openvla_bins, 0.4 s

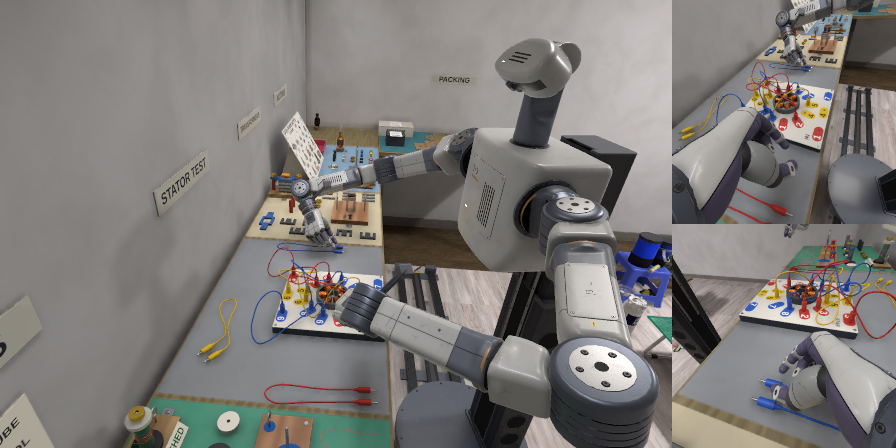R -8 69 1338, 59 73 34, -10 48 -87, 8, tips 15 30 125, 15 63 125, 6 43 74, -10 40 66, -21 39 59. L 75 212 840, 38 63 68, 58 41 -71, 9, tips 16 -30 124, 15 -64 125, 7 -43 74, -10 -41 66, -21 -39 60. Base. Camera 744, 3 -88 -48

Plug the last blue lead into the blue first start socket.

134 143 136 128 128 128 4 128 132 128 128 124 128 128 128 128 128 128 128 128 128 128 128 128 128 128 128 128 24 128 128 128 128 128 128 128 128 128 128 128 128 128 128 128 128 128 128
